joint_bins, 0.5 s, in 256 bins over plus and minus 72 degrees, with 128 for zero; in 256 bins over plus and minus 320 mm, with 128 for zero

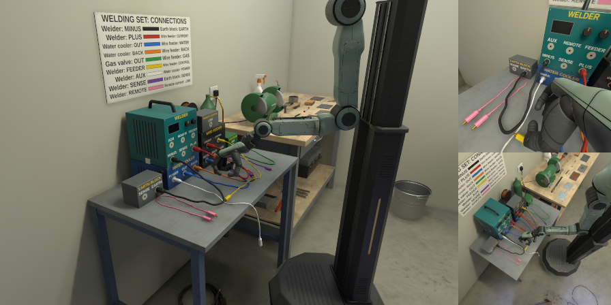R joints -3 -13 101 4 -45 34, 519 77 897, 15 41 -90, 92 -39 -2, 14, tips 22 33 129, 23 79 130, 8 52 89, -14 49 79. Torso joints 837. Base. Camera 450 1273 1480, 4 -93 -37, -100 -4 0

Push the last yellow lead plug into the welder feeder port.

133 128 112 146 143 101 31 128 128 128 128 128 128 128 128 128 128 128 128 128 128 128 128
